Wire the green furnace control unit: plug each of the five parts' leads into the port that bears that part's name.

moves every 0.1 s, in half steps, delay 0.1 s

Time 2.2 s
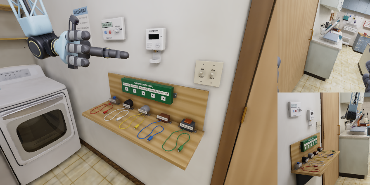C522 R473513355589507455457479412152t500408676i530590678m500590678r470590678e392396364

hold
Ri500503499r500503499
Ri500513494r500513494
Ri500520490r500520490
Ri500528482r500528482
Ri500522485r500522485
Ri500515489r500515489
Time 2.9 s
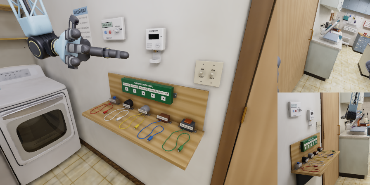C522 R473513355589507455457479412152t500407676i530617663m500590678r470617663e392396364

Ri500508494r500508494
hold
hold
R500500500502500499500t500504500m500497500
R500500500506502498500t500507500m500493500
R500502500512504498500t500510500m500490500
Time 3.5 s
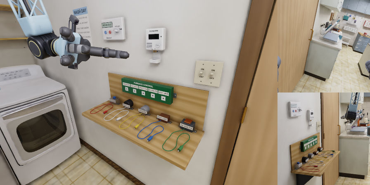C522 R473513355589507454456481412152t500411676i530625657m500587679r470625657e392396364

R502504499518506498500t500511500m500489500
R502506499526508495500t500510499m500490499
R500510500534512494500t500508499m500490499
R499512503542514492500t500506499m500490499
R499514503547518490500t500506500m500489500
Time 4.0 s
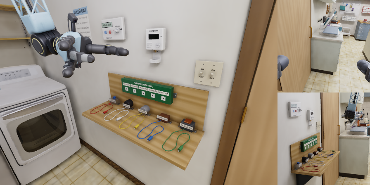C522 R473515355585515450449505414122t500425676i530625657m500570678r470625657e391395362

R497516503555524487500t500507500m500489500
R494518508562528484500t500508500m500488500
R492522513570534482500t500508500m500488500
R491528516575538478500t500509500m500488500
R488532521576542475500t500509500m500488498
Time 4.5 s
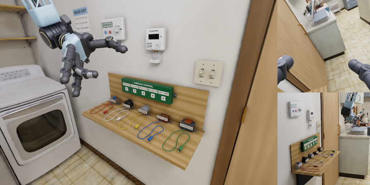C522 R471521357574533442435555448095t500434676i530625657m500553678r470625657e390393359

R485536524573546474500t500509500m500488492
R484538531573550474500t500509500m500488487
R482542534573554472500t500509500m500489485
R482546538571556473500t500509500m500496493
R479552543568558471500t500510497m500497495
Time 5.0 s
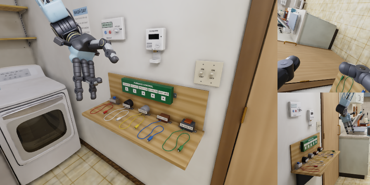C522 R467532365559555440447582523065t500446676i530625657m500535662r470625657e392394359

R479556548566562472500t500511492m500497498
R480558552566566472500t500512487
R482562555564568471500t500511484
R481566560562570472500t500504491
R481572566559572475500t500501495
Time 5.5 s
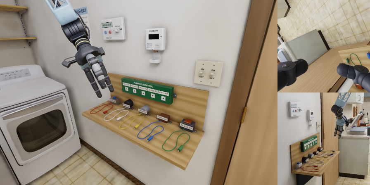C522 R461548379543573447500558581046t500463660i530625657m500532661r470625657e397399365

R482574570559574475500t500500498e530530525
R483578572557576475500t500502499
R484578576555580476500t500502500
R486582579554582479500t500502502i500498502m500494498r500498502
R487584583553582481500t500501500i500499500m500500499r500499500
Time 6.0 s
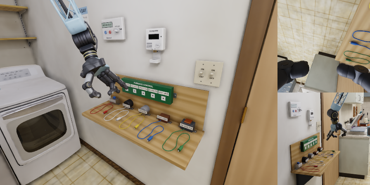C522 R457568398529588462566510574043t500464658i530625657m500531660r470625657e404408375

R492586584552584484500m500498499
R493586587552584484500t500501499i500501499m500503501r500501499
R497584586548584487500i500505496r500505496
R498580584545580490500i500505496r500505496
R502574578542574492500m500501500e510550547
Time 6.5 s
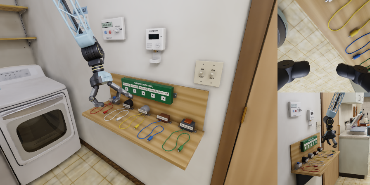C522 R455590421521596482598480507043t500465658i530624657m500532660r470624657e407421389

R503568569538568493500
R503558563533562497500
R504550558529554498500
R505544549525546498500
R506538540523540498500
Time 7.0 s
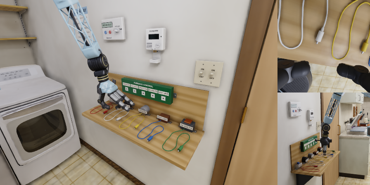C522 R456604437519598498585482451043t500465658i530623658m500532660r470623658e408433400

R503530533519532500500
R505522526515526499500
R502514518511518500500
R500510513506512500500
R502506506504506499500
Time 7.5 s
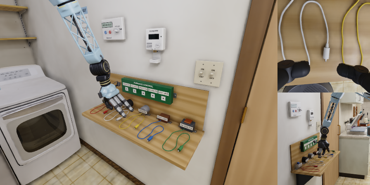C522 R457610444519598505572489432043t500465658i530623658m500532660r470623658e408438403

R501502502502502499500
hold
hold
hold
R504508501499500503500t500504500m500498500
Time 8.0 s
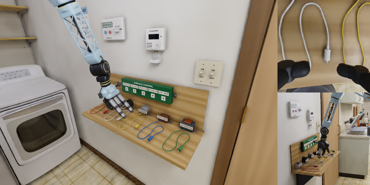C522 R457610444520598505572489431043t500465658i530623658m500532660r470623658e408438404

R511518502496500506500t500507500m500495500
R522534503491502512500t500506500
R529542504491502516500t500505500m500495500
R530546506489502517500t500503500m500495500
R530544506491502516500m500495500e562564478
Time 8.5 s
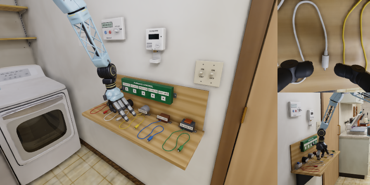C522 R462619445510599498572492431031t500472658i530623658m500526660r470623658e420449400

R519536506t500503500m500495500e544552486
R513528502498500505500t500503500m500495500
R504518501t500504499m500495500
R500512500t500504499m500495500
Rt500504499m500495500
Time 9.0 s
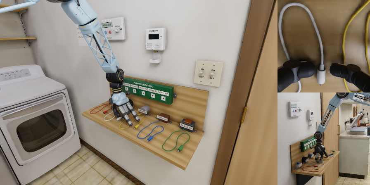C522 R465625446505600495572493431019t500476658i530623658m500519660r470623658e427458399

Rt500504500m500495500
Rt500504500m500495500
Rt500504500m500495500
Rt500504500m500495500
Rt500504500m500495500
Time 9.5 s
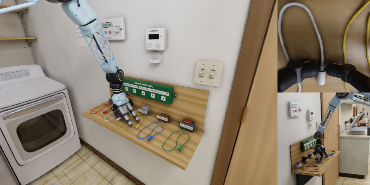C522 R465626446505600495572493431007t500481658i530623658m500512660r470623658e427458399

Rt500505500m500495500
Rt500505500
Rt500503497i500501499m500494496r500501499
Rt500511493i500498502m500482488r500498502
Rt500517488i500494505m500473479r500494505
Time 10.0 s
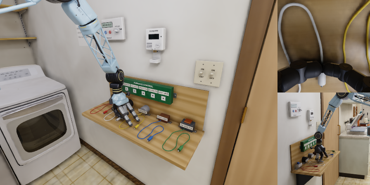C522 R465626446505600495572493431000t500485657i530623659m500507660r470623659e427458399

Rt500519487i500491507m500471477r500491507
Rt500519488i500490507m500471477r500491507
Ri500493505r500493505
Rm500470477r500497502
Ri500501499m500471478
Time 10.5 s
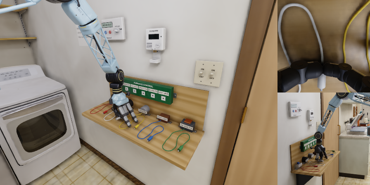C522 R465626446505600495572493431000t500486657i530606671m500507660r470607671e427458399

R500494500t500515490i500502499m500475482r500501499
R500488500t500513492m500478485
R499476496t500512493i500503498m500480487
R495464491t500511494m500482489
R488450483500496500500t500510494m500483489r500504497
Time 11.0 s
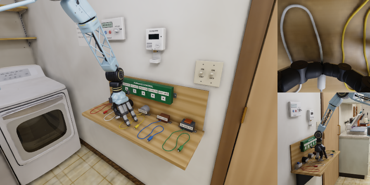C522 R465621445505600495572493431000t500486658i530605672m500506661r470603673e426454398

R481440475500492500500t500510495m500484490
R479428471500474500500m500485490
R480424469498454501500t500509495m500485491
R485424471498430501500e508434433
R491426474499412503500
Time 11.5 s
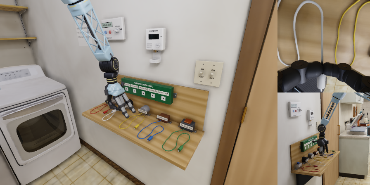C522 R460604438507600497590493456000t500486658i530605672m500506661r470601674e423437388

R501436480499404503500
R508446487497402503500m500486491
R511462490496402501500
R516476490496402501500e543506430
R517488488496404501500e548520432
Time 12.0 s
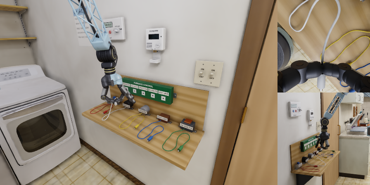C522 R461592435506600500591494540000t500486658i530605672m500507661r470601674e431431369

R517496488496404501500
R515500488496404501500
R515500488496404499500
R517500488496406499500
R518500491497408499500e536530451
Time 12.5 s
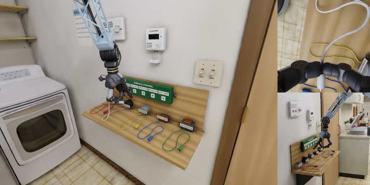C522 R466591432505600502530497595000t500486658i530605672m500506661r470601674e441437356

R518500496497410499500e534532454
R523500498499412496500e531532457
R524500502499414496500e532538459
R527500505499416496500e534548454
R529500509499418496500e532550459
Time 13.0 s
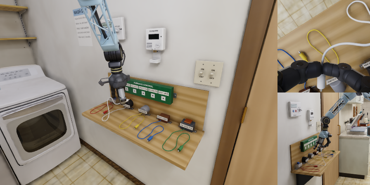C522 R471591432505600504455499589000t500486658i530605672m500506661r470601674e450446344

R531500510499424498500
R529498515499442498500
R528500518499462498500
R523502522501482497500
R521500522
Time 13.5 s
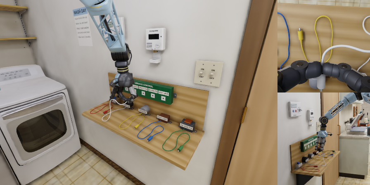C522 R478591436504600505420500560000t500486658i530605672m500506661r470601674e455455341

R516500522
R515500518
R510500511
R506498506
hold
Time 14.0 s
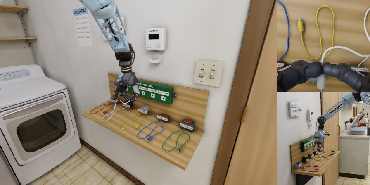C522 R482591440504600506420500561000t500486658i530605672m500507661r470601674e455458343

hold
hold
hold
hold
R505502502
R512504504
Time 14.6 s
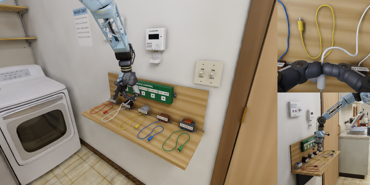C522 R482591440505600506420500561000t500486658i530605672m500507661r470601674e455458344

R520506510
R527508511
R531510515
R531510515e510532509
R525506510500500500500e507524508
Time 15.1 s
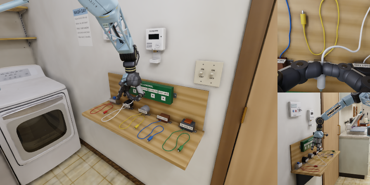C522 R488593444504600506420500561000t500486658i530605672m500507661r470601674e456463346

R517504505e504514505
Re501506504
R503500501
hold
hold
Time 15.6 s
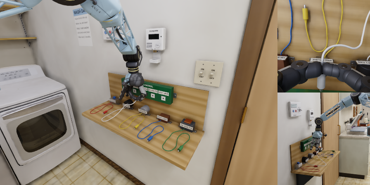C522 R491594444504600506420500561000t500486658i530605672m500507661r470601674e457465346

hold
R501498502
R504496505
R508496510
R509496514
R510496516
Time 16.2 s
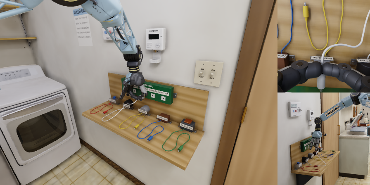C522 R492593446504600506420500561000t500486658i530605672m500507661r470601674e457466348

R510494516
R508496512
R508498510
R506498506
R504498505
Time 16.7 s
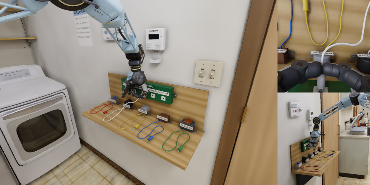C522 R494593449504600506420500561000t500486658i530605672m500506661r470601674e457468350

R503496503
R503496503
R503490503
R501486504
R502482506
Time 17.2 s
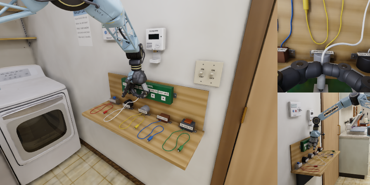C522 R494591449504600506421500561000t500486658i530605672m500507661r470601674e456467350

R502484506
R504486505
hold
hold
hold
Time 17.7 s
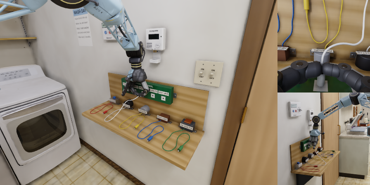C522 R495590450504600505421500561000t500486659i530605672m500507661r470601674e456466351

R505496507503498497500
R505494509507496495500
R508494512510492492500
R512496515512490492500
R512496517510492492500
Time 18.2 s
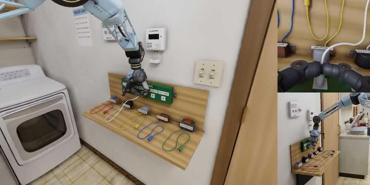C522 R495590451507599510418500557000t500486659i530605672m500507661r470601674e456466349

R516494522510494492500
R517496524
R517496524
hold
hold
R513496519
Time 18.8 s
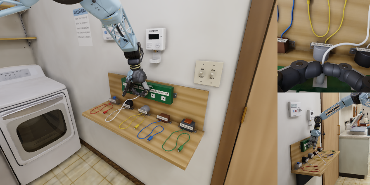C522 R496590451509599513417500556000t500485659i530605672m500508661r470601674e457465347

R508496512
R502496506
R498496501
R498496501
hold
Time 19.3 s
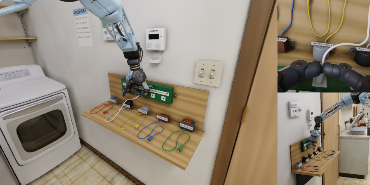C522 R495589451510599514417500555000t500485660i530605672m500507661r470601674e456463346

R498496501500498500500
hold
hold
R500498500505500496500t500508494i500505496m500488492r500503498e504502488
R500496500509500495500t500497498i500510493m500503497r500513491e502494482
R497490497t500486500i500517487m500519499r500521485
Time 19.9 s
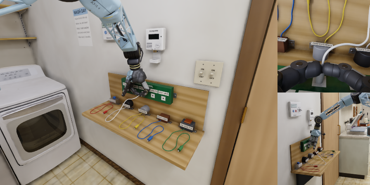C522 R495589451511598516417500555000t500485660i530605672m500507661r470601675e457463345

R491482493t500481499i500516488m500525499r500519486
R479474476500502500500t500482500m500522501
R464464458497508503500t500490499i500505496r500506495
R441460442494524508500i500505495r500506495
R424464442492542513500m500501500e474430480
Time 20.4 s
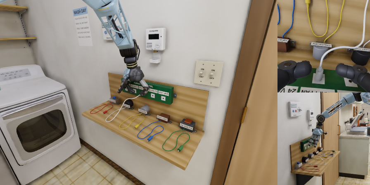C522 R490583445511598516419500558042t500467658i530621660m500532660r470621660e454452339

R417478451493560515500i500504496e471434496
R419490459493572515500i500503497e470442511
R418496468495580517500i500503497
R419498482496584518500
R420498495499586520500i500503497
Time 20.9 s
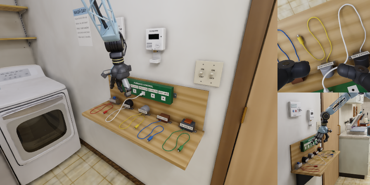C522 R470579434506600507465495594043t500466658i530619662m500532660r470624657e445437342

R426500512502588518500i500503497e475472530
R435500525506592517500i500503497
R441500536508592516500i500503497
R446500540510590516500
R447500542511588513500
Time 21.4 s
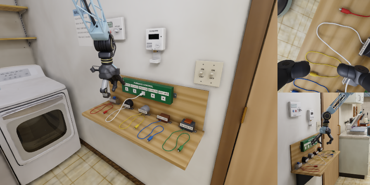C522 R452579439498599510543492590043t500466658i530616664m500532660r470624657e437429352

R451500536512582509500
R455498535510578505500e437458563
R458500532507572502500i500506495e431460569
R463504528504562501500e429468574
R466508525503556501500
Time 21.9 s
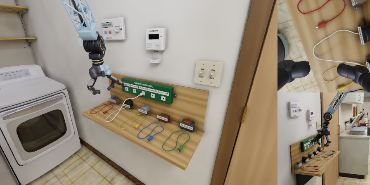C522 R441579448503598519591490540043t500466658i530617664m500532660r470624657e421419368

R469512521503552501500i500505496
R471514521502552499500i500505496e431488574
R475522519501550497500i500505496e432498577
R478528521499550498500i500504496e433506579
R481534519500550500500e433514581
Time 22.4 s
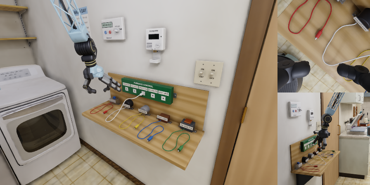C522 R434583453511598517599490494043t500466658i530622659m500532660r470624657e405417387

R482538521500550500500e436522582
R486556526499550498500
R492576531499548498500
R502586529499534498500
R511584524500516500500
